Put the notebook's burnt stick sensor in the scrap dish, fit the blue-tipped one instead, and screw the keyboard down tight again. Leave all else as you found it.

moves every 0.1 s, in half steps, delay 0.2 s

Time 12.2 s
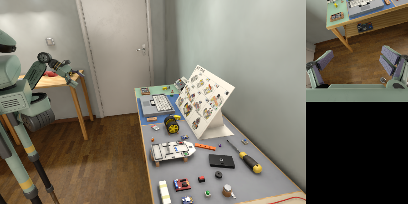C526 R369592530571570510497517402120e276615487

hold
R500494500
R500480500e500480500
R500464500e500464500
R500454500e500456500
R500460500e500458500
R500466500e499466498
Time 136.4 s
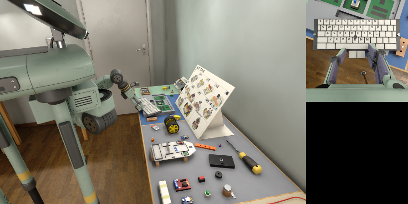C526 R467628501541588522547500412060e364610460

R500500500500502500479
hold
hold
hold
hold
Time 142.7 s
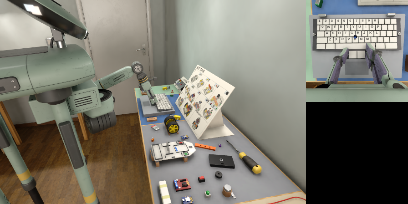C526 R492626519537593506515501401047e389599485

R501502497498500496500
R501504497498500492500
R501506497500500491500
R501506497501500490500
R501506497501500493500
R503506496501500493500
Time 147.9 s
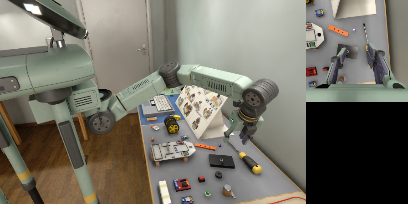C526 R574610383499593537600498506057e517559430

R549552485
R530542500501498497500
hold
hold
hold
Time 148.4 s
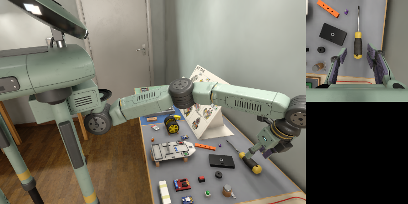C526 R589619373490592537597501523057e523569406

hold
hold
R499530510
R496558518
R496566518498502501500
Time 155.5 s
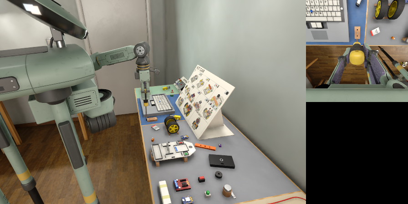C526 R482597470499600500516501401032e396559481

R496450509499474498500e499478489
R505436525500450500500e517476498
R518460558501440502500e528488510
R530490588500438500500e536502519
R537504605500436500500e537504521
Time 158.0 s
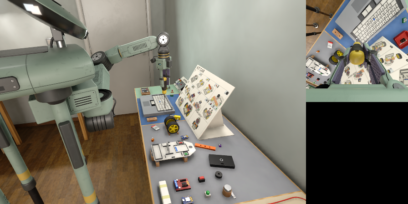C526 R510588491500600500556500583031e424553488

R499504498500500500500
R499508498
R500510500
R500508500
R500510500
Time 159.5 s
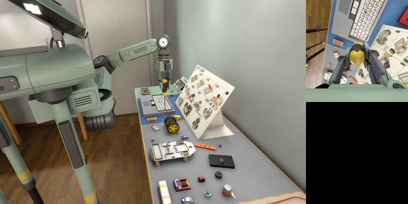C526 R510591491500600500591500542031e424559491

R503504501498618501500e503502501
R502504499500614500500e499498498
R502504499500618500500e502508504
R502504499500618500500e501502502
R501504497500616500500e504506503
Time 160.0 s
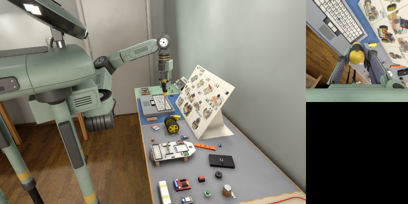C526 R511591491500600500582500442031e425560491

R501504497500614500500e500500500
R501504497500618500500e500500500
R501504497498618501500e500498500
R501504497500618500500e500502500
R499504498500614500500e501504502
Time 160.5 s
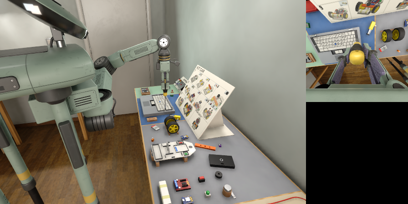C526 R511591490500600500488500401031e426560491

R499504498500614500500e497498499
R499504498500616500500e498502501
R497504499500618500500e496496497
R498504501500616500500e501506502
R498504501500614500500e498502501
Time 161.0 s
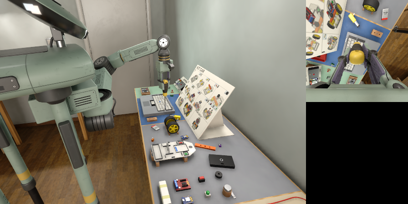C526 R510591490500600500407500462031e425560491

R498504501500616500500e498502501
R498504501500616500500e497498499
R498504501500614500500e501506502
R498504501500594500500e497500499
R499504503500570500500e497500499
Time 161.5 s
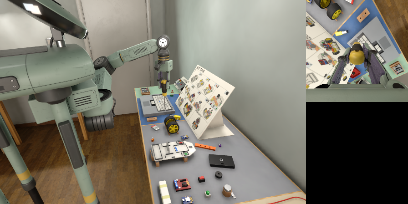C526 R510591490500600500422500562031e425560491

R501504502500540500500
hold
hold
hold
R500496500
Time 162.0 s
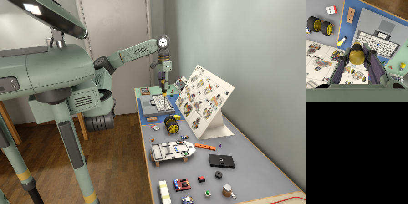C526 R510591490500600500455500589031e425560491

R500488500500492500500
R500488500500452500500
R501494497500406500500
R501500497500382500500e486450474
R502500499500382500500e491470484
R503498501502380499500e498484492
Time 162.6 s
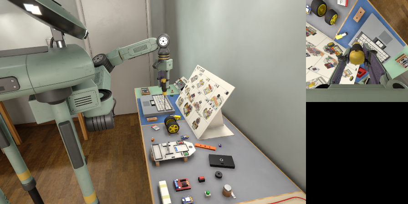C526 R510590490499600500420500560031e424556489

R504500500501380497500e500498500
R502500499500382500500e502506504
R501500502500380500500e502498499
R501500502500380500500e502498499
R501498502500380500500e504504503
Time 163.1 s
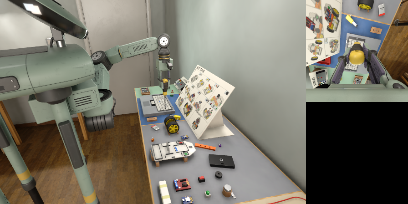C526 R510590490500600500411500455031e423552487

R501500502500380500500e502498499
R502500504500378500500e500500500
R501500502502378499500e498494496
R501498502502382499500e499498498
R499498503500380500500e499506503
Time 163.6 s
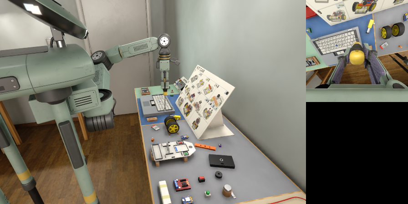C526 R511590491500600500501500400031e424552487

R499500503499382498500e497498499
R496500502500380500500e497498499
R496500500500380500500e499504503
R498500501500380500500e498504501
R498500501500380500500e498504501
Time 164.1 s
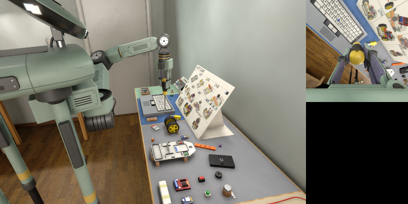C526 R510590491500600500590500456031e423551487

R497498499500380500500e498502501
R497500499500386500500e497498499
R497508499500428500500
R500514500500482500500
R500512500500534500500
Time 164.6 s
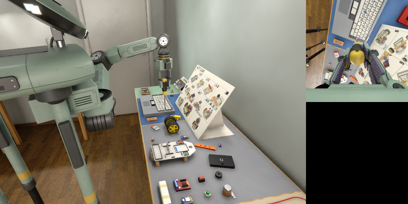C526 R510590491500600500583500556031e423552487

R503506501500572500500
R503504501498600501500
R503504501498612501500e511534517
R502504499500618500500
R502504499500618500500e504516507
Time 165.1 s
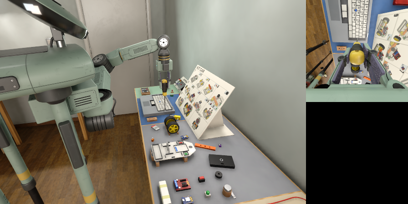C526 R510591491500600500600500508031e424557490

R502504499498620501500e505510504
R502504499498618501500e503502501
R504504498498618501500e500498500
R501504497500618500500e500500500
R501504497500616500500e501504502
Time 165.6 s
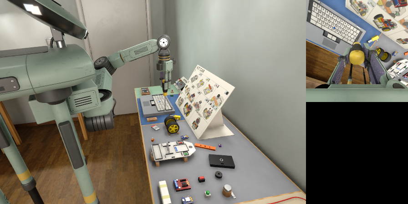C526 R511591491500600500554500416031e426560491

R501504497498618501500e501506502
R501504497498618501500e499496498
R498504496500618500500e498502501
R498504496500618500500e497498499
R499504498498618501500e502508504
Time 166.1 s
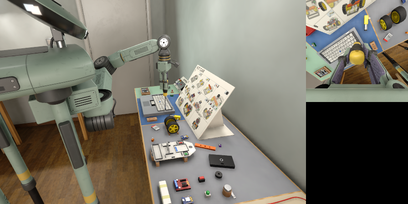C526 R511591490500600500452500413031e426560491

R498504501498616501500e500502500
R498504501498618501500e498502501
R497504499500620500500e496500500
R497504499500620500500e497498499
R498504501500618500500e498504501
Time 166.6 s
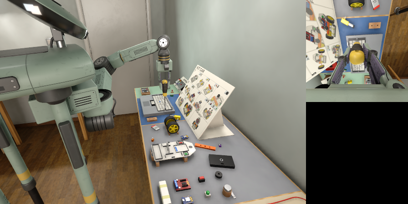C526 R510591490500600500400500501031e425560491

R499504503500616500500e498504501
R499504503500596500500e497500499
R501504502500572500500
R500504500500540500500
R500504500500518500500
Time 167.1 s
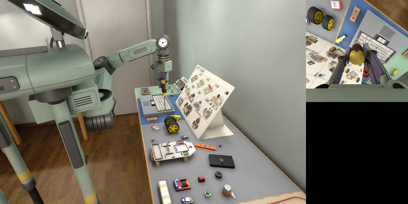C526 R510591490500600500444500583031e424560491

hold
hold
R501496502
R501488502500492500500
R502488499500450500500
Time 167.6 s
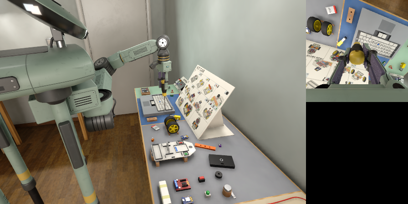C526 R510591490500600500455500589031e425562492

R501494497500406500500e488456479
R501500497500384500500
R502500499500380500500e490468482
R502498499500382500500e497482490
R503498501500380500500e499496498
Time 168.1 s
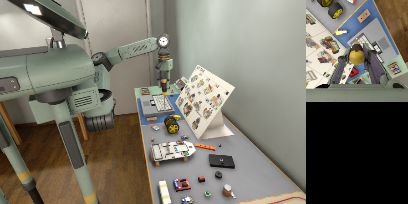C526 R510590490499600500409499541031e423554488

R503500501502378499500e501502502
R503500501502378499500e500500500
R503500501500380500500e503500501
R501500502500380500500e500492496
R501500502500382500500e499498498
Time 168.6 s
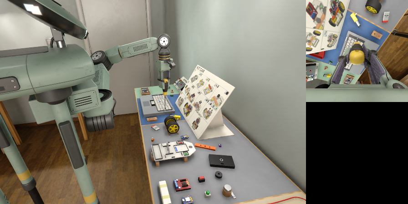C526 R511590490500600500423500436031e423552487

R501498502500378500500e501504502
R501498502502380499500e500500500
R499500503502380499500e498500501
R499500503500382500500e499502503
R499500503499378498500e497500499
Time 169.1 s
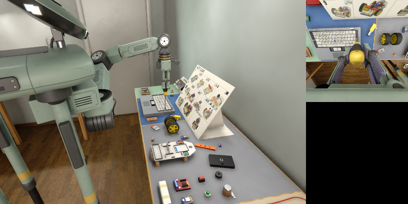C526 R511590491500600500522501402031e424551487

R499500503500378500500e497502499
R496500502500378500500e497500499
R496498502500380500500e498500501
R497500499500380500500e500508504
R497500499500378500500e497500499
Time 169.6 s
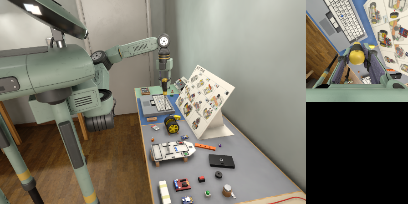C526 R510590491500600500597500477031e423552487

R497502499500386500500e498502501
R497506499500426500500
R500514500500480500500
R500512500500534500500e504524511
R502506499500574500500e509530516
